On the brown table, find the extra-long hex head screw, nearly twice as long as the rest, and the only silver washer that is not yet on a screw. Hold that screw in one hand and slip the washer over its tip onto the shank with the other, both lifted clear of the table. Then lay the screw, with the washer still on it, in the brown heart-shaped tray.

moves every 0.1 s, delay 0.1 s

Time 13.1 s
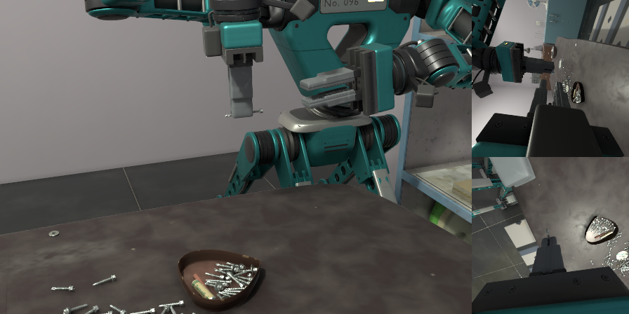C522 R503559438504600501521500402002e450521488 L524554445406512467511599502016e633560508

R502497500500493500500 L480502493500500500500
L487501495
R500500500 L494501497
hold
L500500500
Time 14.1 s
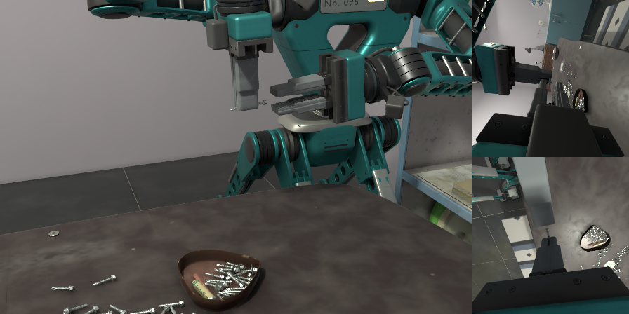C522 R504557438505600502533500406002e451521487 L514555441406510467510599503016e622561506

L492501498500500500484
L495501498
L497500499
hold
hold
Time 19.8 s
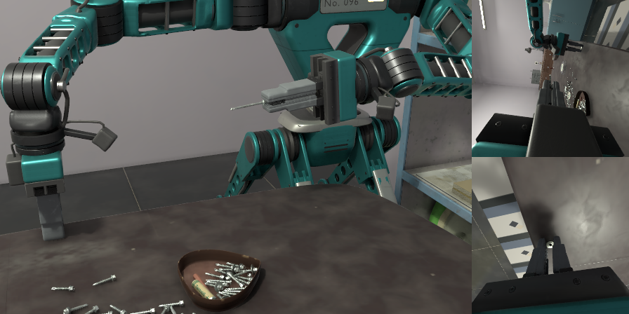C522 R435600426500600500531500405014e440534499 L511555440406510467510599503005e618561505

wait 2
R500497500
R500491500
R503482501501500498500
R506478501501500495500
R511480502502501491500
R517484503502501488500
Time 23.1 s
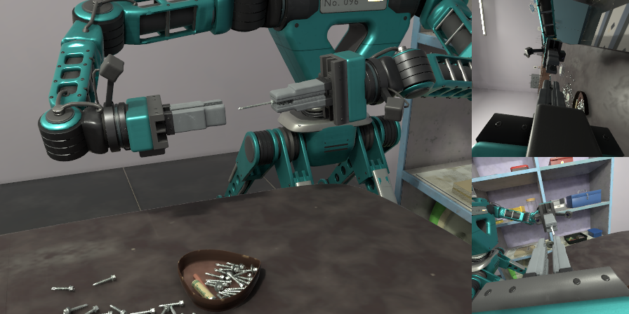C522 R498558439598491518518500402014e440538499 L515556441404511474511599503005e620563506

R510498502 L508500503500505501500
R505499501 L504500502
R502500500
hold
hold
R501500500
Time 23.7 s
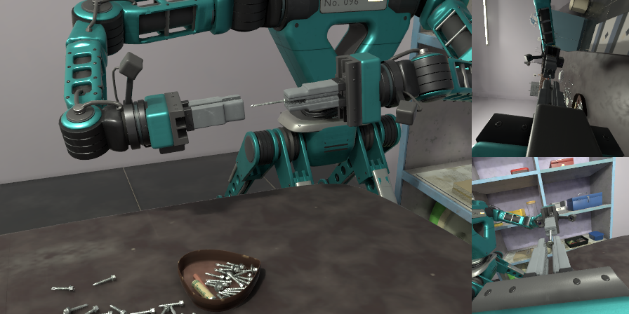C522 R503557440598490518518500402014e440538499 L519556443402510482510600502005e620564507

hold
R503501500
R504501501
R505500501
R505499501
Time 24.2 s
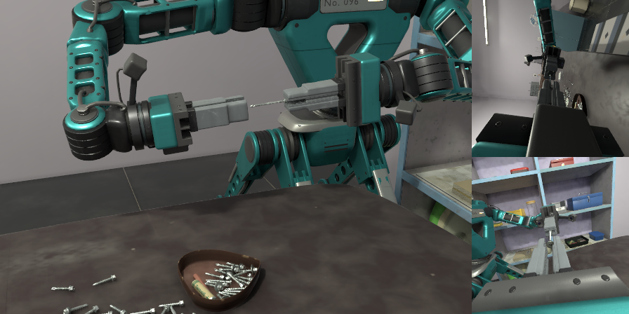C522 R505557440598490518518500402014e440538499 L519556443402510482510600502005e620564507

R505499501
R504500500
R504500500
R504500501
R505499502 L499500501497501499500
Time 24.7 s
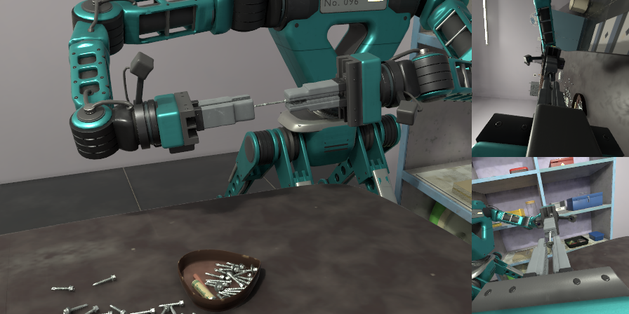C522 R507557441598490518518500402014e440538499 L519556443402510482510599502005e621564507

R506499501 L498500501492501498500
R506499501 L497500501480502496500
L496500501468504494500
R505500501 L495500502460505492500
L495500501456505492500
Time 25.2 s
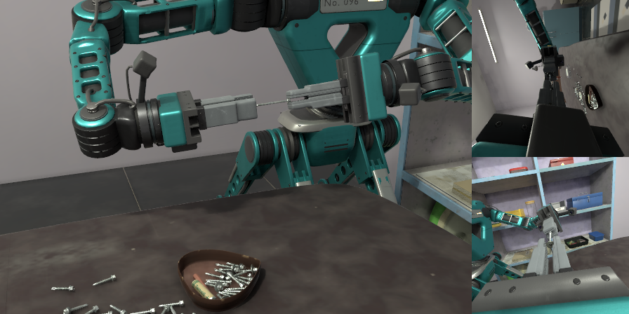C522 R507557441598490518518500402014e440538499 L520556443402511482516593466005e620565508

L495500501453506491500
L495501501451506491500
L496500501452505491500
L496500501453505491500
L495500501452506491500
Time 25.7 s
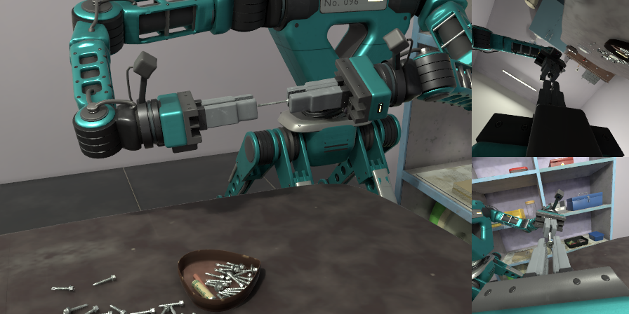C522 R508557441598490518518500402014e440538499 L520556443402511482520520404005e618569509

L495500501451506491500
L496500502452505491500
L496500502453505491500
L496500501452506491500
R504499501 L496500501453506491500
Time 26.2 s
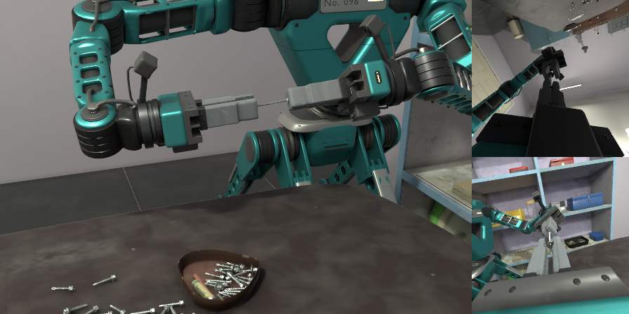C522 R508557441598490518518500402014e440538499 L520555443402511481509442419004e616570510

L496500501463505493500
L496501501475503495500
R504500501 L496501501487502497500
L496501501495501499500
L496500500
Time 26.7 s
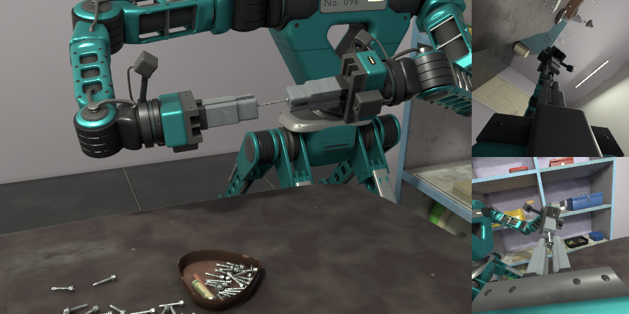C522 R508557441598490518518500402013e440538499 L520555444402511482498410456005e615571510

hold
L496500500502500500500
L496500500510499502500
L497501500521498504500
L497501499535496507500
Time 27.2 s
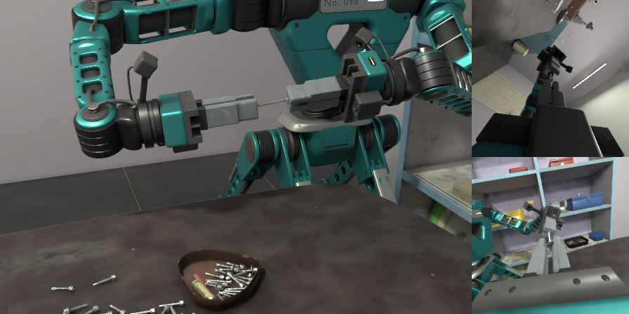C522 R508557441598490517518500402013e440538499 L519555444402510482501415447005e615571510

R504499501 L497500499545495508500
L497500499549495509500
L497500500550495510500e499499499
R504500501500500499500 L497501500551495510500
L496500500551495509500
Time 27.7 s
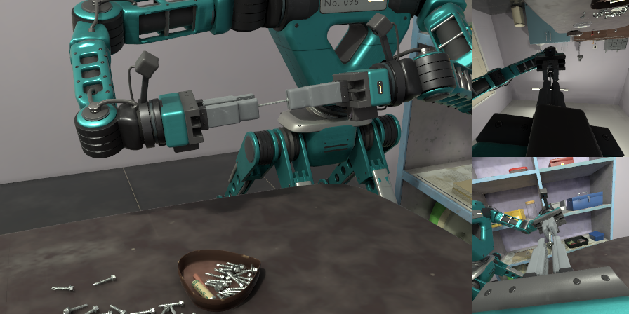C522 R508557441598490518518500402014e440538499 L520555443402510482517485402004e616570510

L496500501551495509500
L496501501551494510500
L497501501551495510500
L497500501551495509500
L496500501551495509500
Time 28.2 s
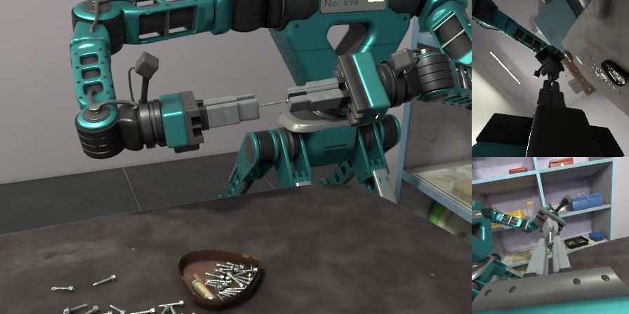C522 R508557441598490517517500402014e440538499 L520556443402510482520573435004e619567509

R503499501 L496500502550495510500
L497500501549495510500
L497500501547496509500
L497500501548496509500
L496500501550495509500
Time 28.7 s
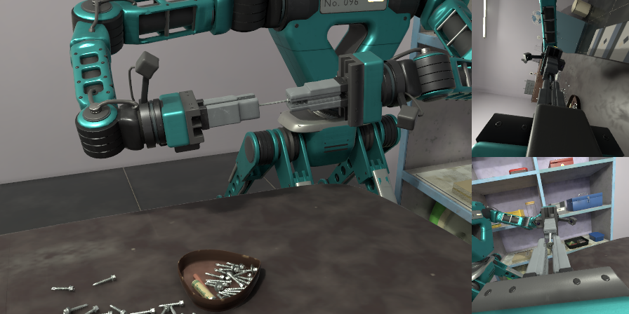C522 R508557441598489517518500402014e440538499 L520556443402510482504595530005e622563507

L497500501551495509500
L497500501551495510500
L497500501551495510500e501494498
L497500501551495509500
R503500501 L497500501551495509500
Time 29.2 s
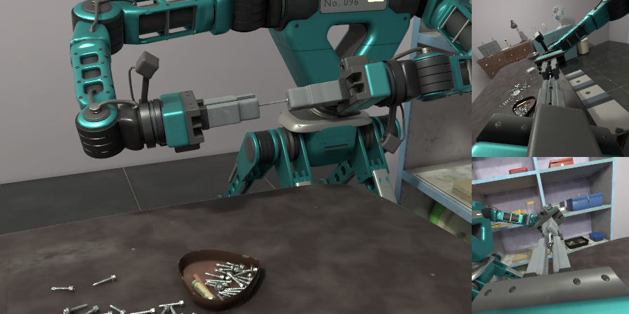C522 R508557441598489517517500402014e440538499 L520556443402510482487539591005e624559506

L497501501550495510500
L497501501550495510500
L497501501551495509500
L497500501551495509500
L497500501549495509500
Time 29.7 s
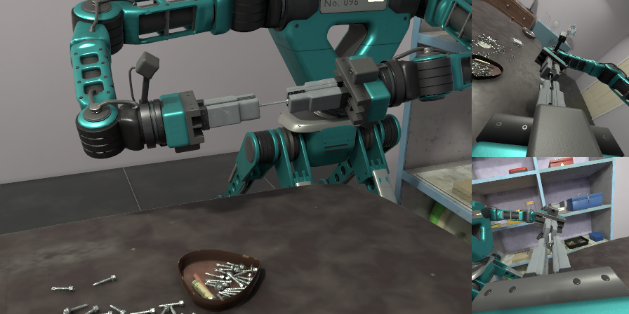C522 R508557441598490517517500402014e440538500 L520556443402511481479446582005e627552504

L497500501540496508500
L497501501529498506500
L497501501516499503500e498492498
L497500500506500501500
hold
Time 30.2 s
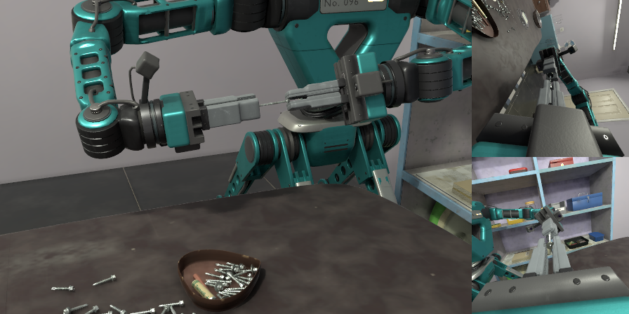C522 R508557441598489517517500402014e440538500 L520556443402510482483410541005e628547503

L497500500501500500500
L497500501
hold
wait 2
R502500500500499500510 L498500500
R501500500500499500506 L499500500e499496499
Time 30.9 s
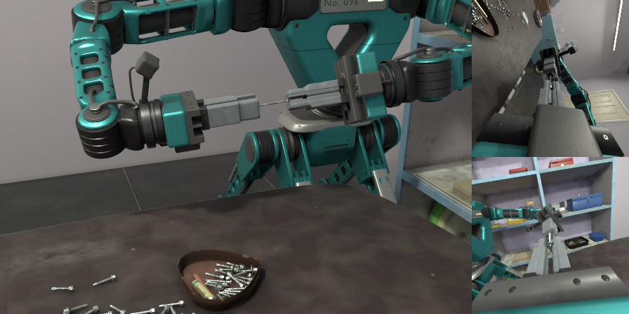C522 R508557441598489517517500402014e440538499 L520556443402510482483410540005e628546503

R500500500 Le500493499
R500500500500500501500
R499500500499500503500 L501500499
R499501500498500508500
R500502500497500514500
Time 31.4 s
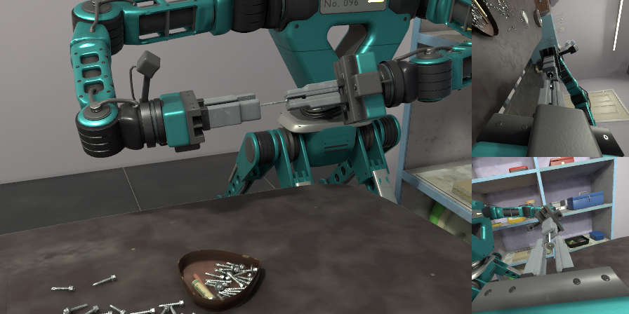C522 R508557441598492518518500402020e440538499 L519556443402510482483410540005e627544502

R499502500497501517500
R499502500497501518500
R499502499497500518500
R498502499497500518500
R497502499496500519500
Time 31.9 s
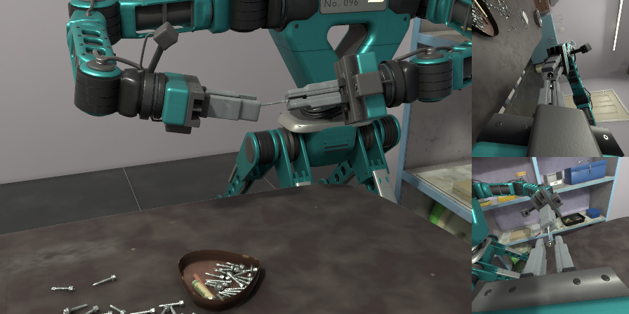C522 R508558441595526517518500402020e438535503 L520556443402510482483410540005e628544502

R498502500496500519500
R498502499497500518500
R497502499497500518500
R497502499497500518500
R497501500496500518500
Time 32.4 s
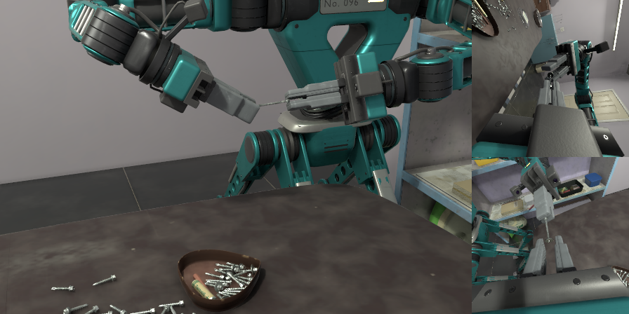C522 R507559440582555515517500402020e438533502 L519556443402510482483410540005e628544502

R496501500497499519500e505494494
R496500499497500519500e506493492
R497501499496500518500e505494493
R496501499497500518500
R496500499497500518500
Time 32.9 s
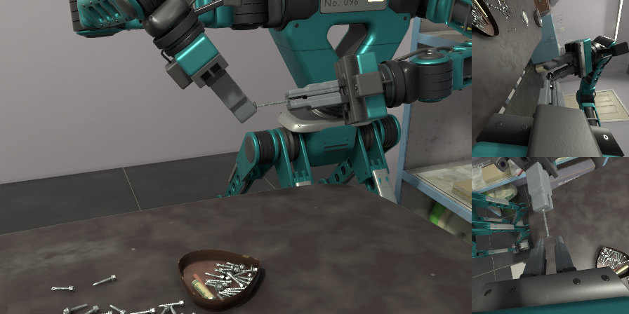C522 R505560440558581510518500402020e440531499 L520556443402510482483410540005e627544503

R496499499496500518489
R496499499497500518500
R497499499497500516500
R499499500497499515500
R500499500498500513500
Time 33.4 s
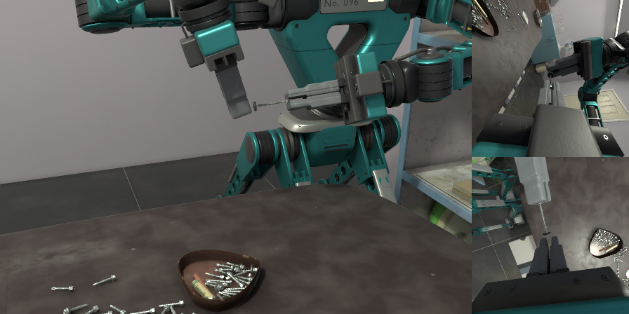C522 R503559439528596504517500402007e444528493 L520556443402510482483410540005e627544502

R501499500499500511500
R501499500499500508500
hold
hold
R499500500500500500500
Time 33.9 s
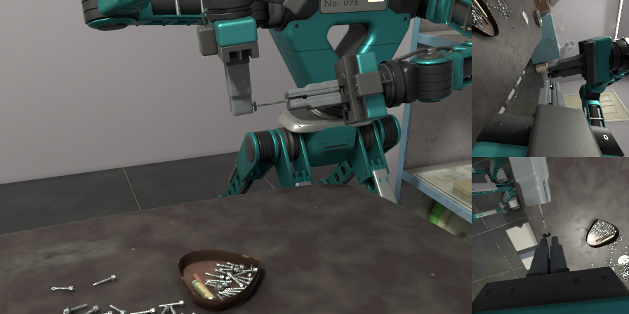C522 R503559439510599502518500402007e448526489 L520556443402510482483410540005e628544502

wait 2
R500500501 L499500500
L498500500
R500500502 L497500499499500500500
L496500499497500499500
L495501500492501498500
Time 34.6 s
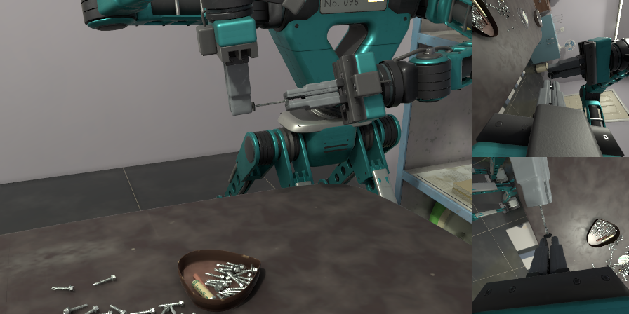C522 R503559440510599502518500402007e448526489 L519556443402510482483410540005e627544502

L494501500488501498500
L493502500487502498500
L491502501486502497500
L489502501485502497500
R505499501 L488502502486502497500
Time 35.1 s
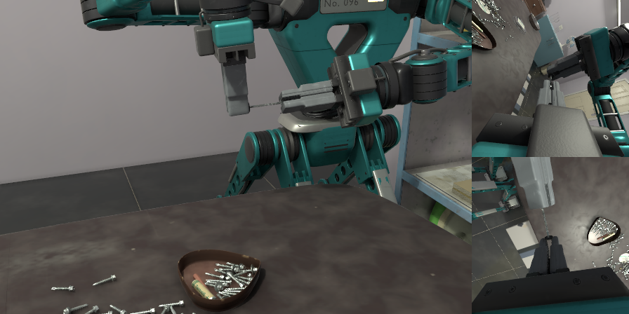C522 R501559440509600502517500401008e447526490 L517556442402510482481421558005e625546502

L487502502487502497500
L486502503489502498500
L487501503493502499500
hold
hold
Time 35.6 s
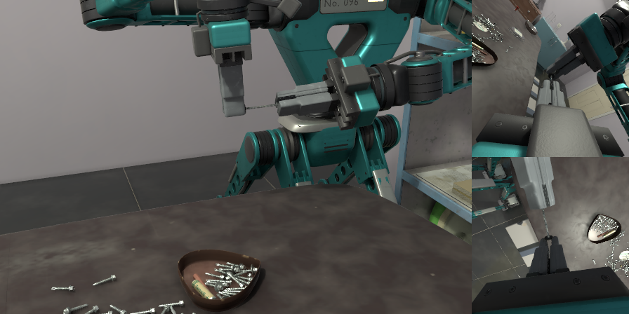C522 R500559440508600502516500401007e447526490 L516557442402510481479436574005e623548502

L488501503492502498500
L487501503482503496500
L486501503470504494500
L486501503460505493500
L485501503456506492500
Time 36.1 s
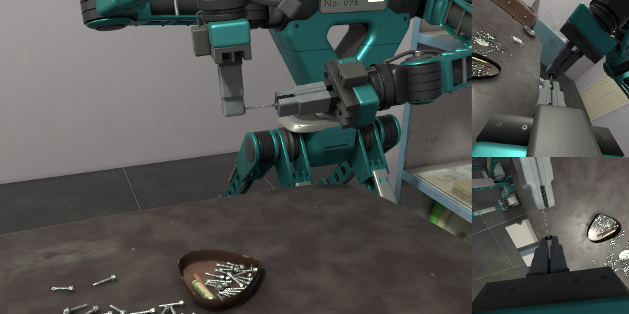C522 R500559440507600501516500401007e447526490 L515557442402511481478459588005e623549503

L485501503455506491500
L485501503455506491500
L485500503455506492500
L485500503456506492500
L485500504458505492500
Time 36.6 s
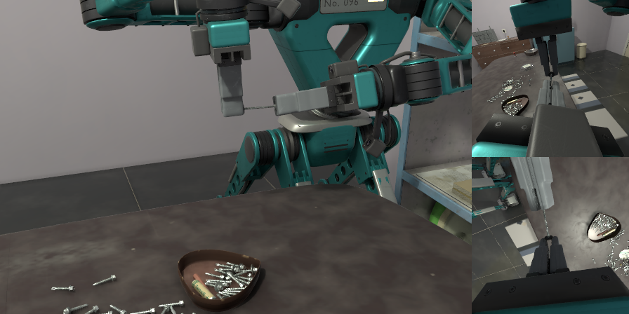C522 R500559439507600501516500401008e447526490 L515557441402511481488548587005e620556504

L485500504457505492500
L485500503455506492500
L485500503455507491500
L485500504457506491500
L485500504465505493500
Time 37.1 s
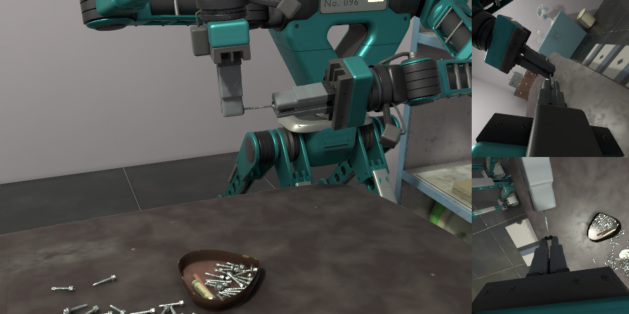C522 R499559439507600501516500401008e447526490 L515557441402511481504595532005e618560505

L486501504475504496500
L486501503487503498500
L486501503495502499500
hold
L486500504
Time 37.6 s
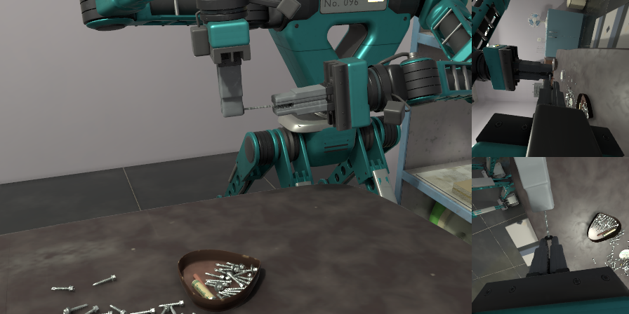C522 R499559440507600501516500401008e447526490 L515557441402510481512599494005e617562506

hold
L486500504498501499500
L486500504490502498500
L485500504478504496500
L484500504465505493500
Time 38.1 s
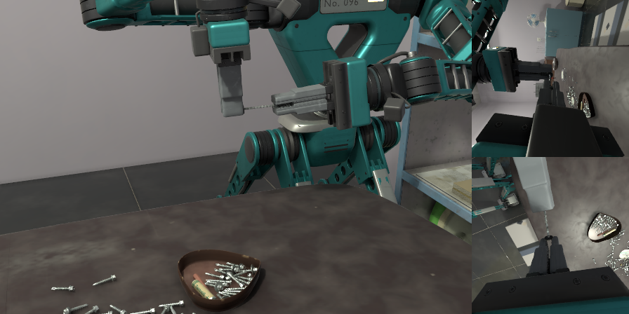C522 R500559440507600501516500401008e447526490 L515557441402511481513598487005e617562506

L484501504456506491500
L484501505453506491500
L483501504454506491500
L483501504452507491500
L484501504451507490500
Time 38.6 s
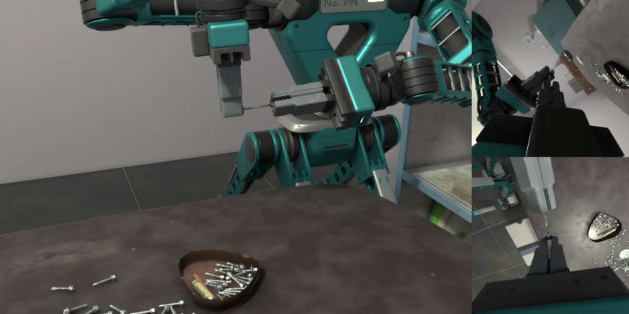C522 R499559440506600501516500401008e447526490 L514557441402510480522559422005e615565507

L484502504450506490500
L484502504450506490500
L484502504450507490500
L484502504450507490500
L484502504451506490500
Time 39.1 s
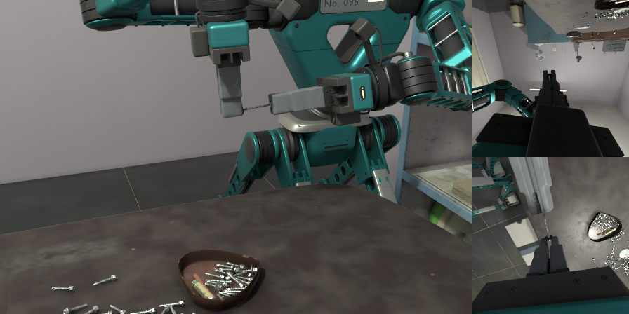C522 R499560440506600501516500401008e447526490 L513557442402510481515469406005e612568508

L484502504453506491500
L484501504452507490500
L484501504452506490500
L484501504460505492500
L485502504472505494500
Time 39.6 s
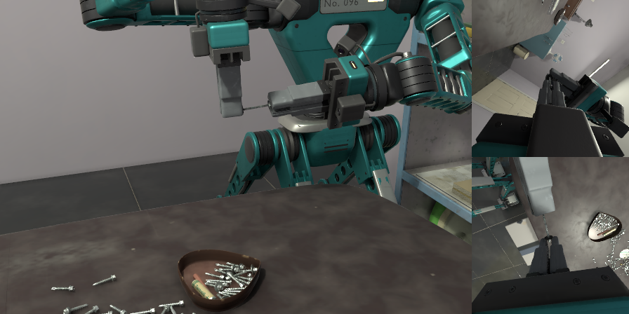C522 R499560440506600502516500401008e447526490 L513557442402510481497406466005e610569509

L485502504485503497500
L485501504494502499500
hold
hold
L485501503510500501500
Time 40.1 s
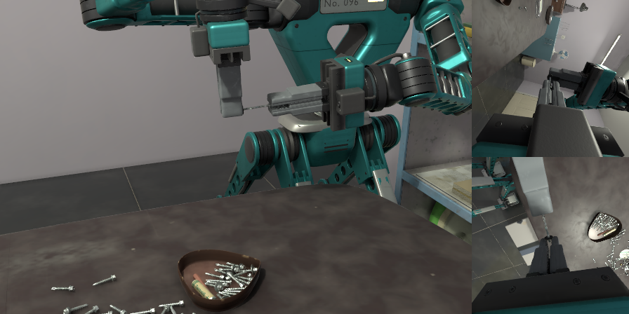C522 R499560440506600502516501401008e447526490 L513557442402510481491401493005e609570510

L484501503522499504500
L484501503535498507500
L484501503545497508500e488496499
L484501502547496509500e489496498
L484501502546496509500e491495498
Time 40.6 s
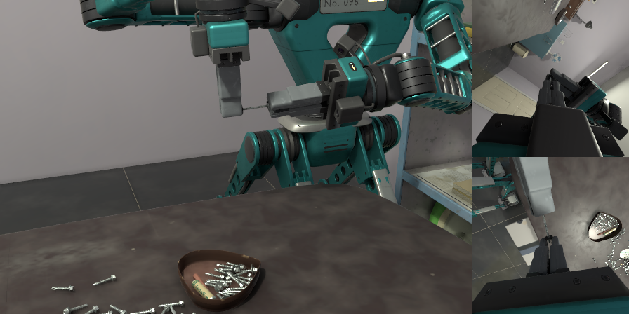C522 R499559440506600502516501401008e447526490 L513557442402511481501415447005e609569509

L485501502547496509500e491494497
L484501502550496509500
L484501503551495509500
L484501503551495509500
L484500503550495510500
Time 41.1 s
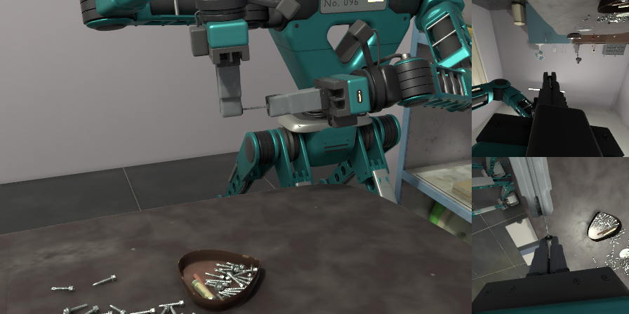C522 R499559439506600502516501401008e447526490 L512557441402511481518492402005e611567508

L484500503550495510500
L484500503550496510500
L484500503550496510500
L484501503549496509500
L484501503547496509500
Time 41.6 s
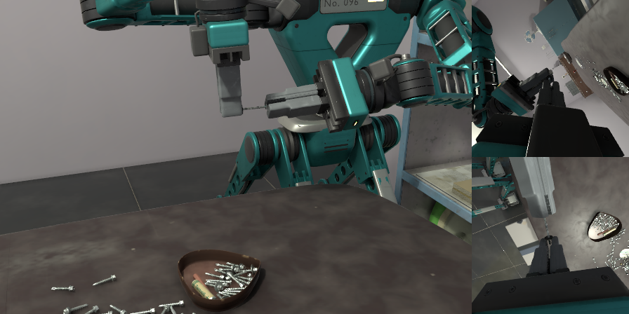C522 R499559439506600502516501401008e447526490 L512557441402510481520577439005e613565507

L484501503548496509500
L484501503550496509500
L484501503551496509500
L484501504551495509500
L484501504551495509500
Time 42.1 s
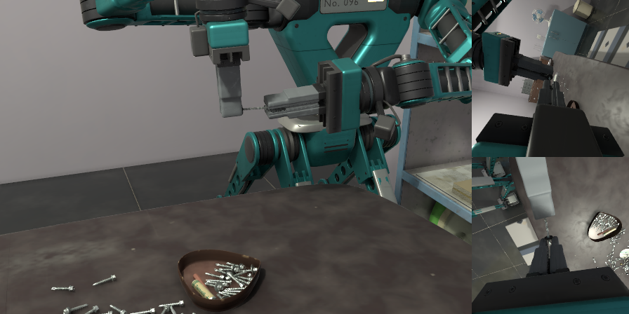C522 R499559440506600502516501401008e447526490 L512558441402510481503594535005e616560505

L484501504551496509500
L484500504550496510500
L484500504550496510500
L484500504549496509500
L484500504547496509500
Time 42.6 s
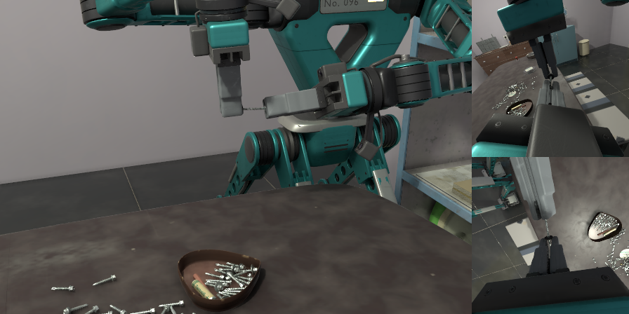C522 R499559440506600502516501401008e447526490 L511558441402510481485534593005e617556504

L484500504548496509500e488493497
L484500504548497509500e487493497
L484501504540497508500e489491497
L484501504529498506500e488493497
L484501504516499503500
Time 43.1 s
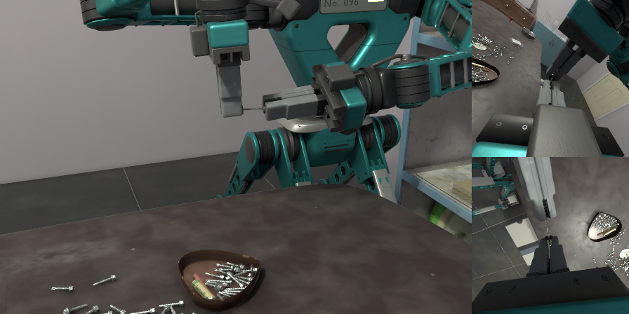C522 R499559440506600502516501401008e447526490 L511558441402510481478447582005e618551502

hold
hold
L486500504
L488500504
L491499504
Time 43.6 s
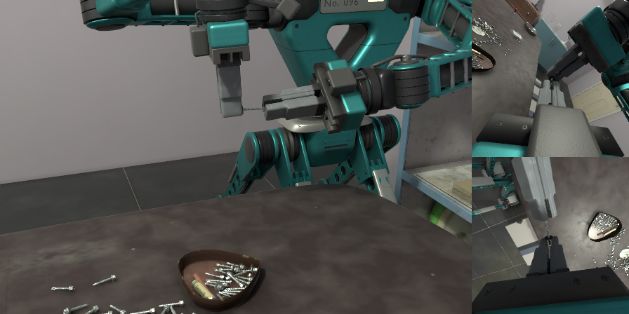C522 R499559440506600502516501401008e447526490 L511558441402510481478439576005e618550502

L494498503
L496498502
R509498502500498497492 L498498502
L500498502
R506499501 L502497501
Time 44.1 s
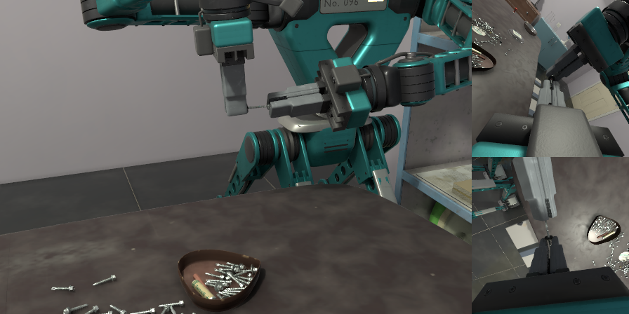C522 R501559440508600502517500401008e447526489 L513557442402510481479439576005e620549502

L502498500
L502499499
hold
L501499499
hold
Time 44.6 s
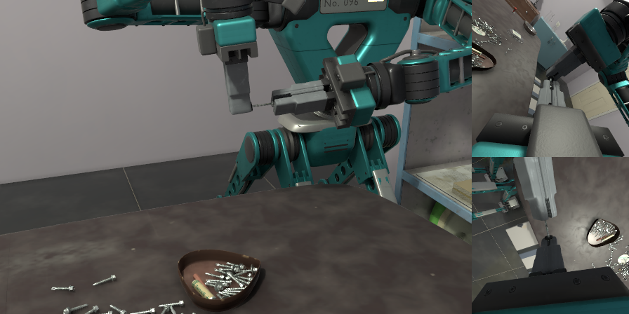C522 R502559440510599502518500402002e448526489 L514556442402510482479439577005e622549502

L500500499500500500500
L500500499
hold
L500500499500500500511
hold
hold
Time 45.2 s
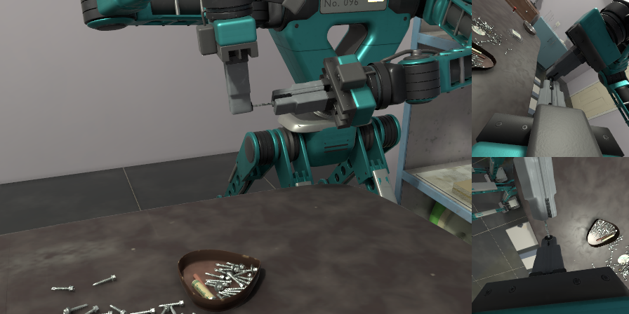C522 R502559440510599501518500402002e448526489 L514556442402510482480439577005e621549502

hold
L500500501
hold
hold
L502500500
